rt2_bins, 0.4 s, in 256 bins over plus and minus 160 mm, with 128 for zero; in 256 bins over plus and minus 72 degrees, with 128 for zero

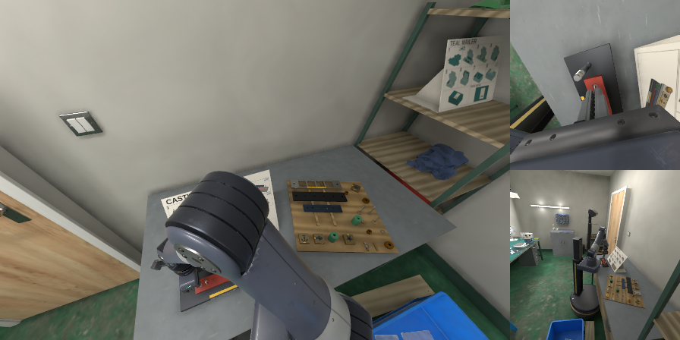R 134 389 74, -12 -7 -99, 86 49 -14, 4. Base. Head 9 45. Camera 21 168 765, 70 11 -71, 16 -99 0

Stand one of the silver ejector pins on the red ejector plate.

0 124 126 126 134 118 128 255 128 128 128 128 128
